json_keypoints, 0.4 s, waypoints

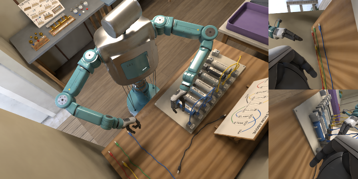R 498 -200 154, 51 11 -85, -23 97 -1, 18, tips 15 24 124, 15 70 125, 7 44 74. L 523 100 167, 75 -19 -63, 23 97 -2, 18, tips 15 -24 125, 16 -70 125, 6 -44 74. Base. Camera 795 -135 1147, -50 4 -87, 42 89 -20
{"right": {"points": [436.7, -212.4, 256.1, 502.2, -217.9, 154.0, 493.6, -181.2, 153.4], "thumb": [14.9, 24.1, 124.4], "index": [15.3, 70.1, 125.2], "middle": [6.6, 43.6, 73.8]}, "left": {"points": [432.8, 123.6, 242.4, 527.5, 118.6, 166.5, 518.6, 81.9, 167.2], "thumb": [15.0, -24.0, 124.7], "index": [15.5, -70.0, 125.4], "middle": [6.2, -43.6, 74.1]}, "base": [0.0, 0.0, 0.000]}

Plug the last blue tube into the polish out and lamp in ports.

{"right": {"points": [452.3, -258.2, 244.7, 487.6, -268.7, 128.9, 476.3, -232.5, 128.4], "thumb": [14.9, 24.2, 124.4], "index": [15.1, 69.8, 125.2], "middle": [6.5, 43.7, 73.9]}, "left": {"points": [433.1, 123.5, 242.6, 527.8, 118.4, 166.7, 519.0, 81.8, 167.4], "thumb": [15.0, -23.8, 124.9], "index": [15.4, -70.4, 125.4], "middle": [6.3, -43.3, 73.7]}, "base": [0.0, 0.1, 0.000]}
